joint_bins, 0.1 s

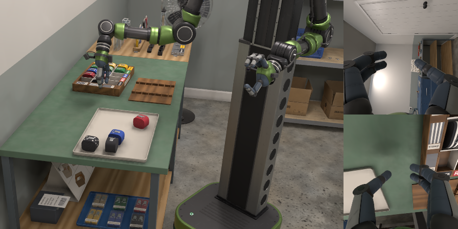R joints 47 9 86 38 -86 101, 435 -505 95, -2 -2 -100, -85 -53 3, 40, tips 0 -29 145, 12 28 146, -12 28 147. L joints 3 -41 136 1 -35 -9, 441 221 349, 99 -6 16, 17 11 -98, 55, tips 0 37 135, 12 -35 135, -12 -36 136. Torso joints 817. Base. Camera 1642 870 845, -70 -56 -44, -65 76 7

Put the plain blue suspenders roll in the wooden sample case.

112 127 129 124 138 142 81 128 128 128 128 128 128 128 128 128 128 128 128 128 128 128 112 128 128 128 128 128 128 128 128 128 128 128 128 128
